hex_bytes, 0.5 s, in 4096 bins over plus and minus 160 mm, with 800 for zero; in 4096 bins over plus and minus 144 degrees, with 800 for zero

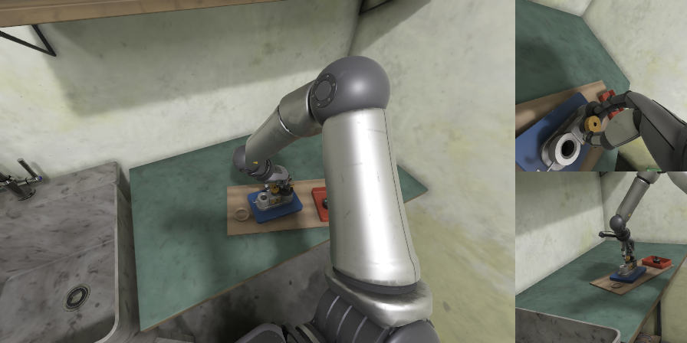R 57 536 417, 0 100 0, 92 0 40, 34, tips 13 16 105, 20 63 106, 5 62 105, -8 34 52. Base. Head -30 48. Camera 645, 0 74 67, 100 0 0

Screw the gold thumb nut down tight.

7FD7F77FE80380249A92E8008008008008008008008008008007FF812800800800800800
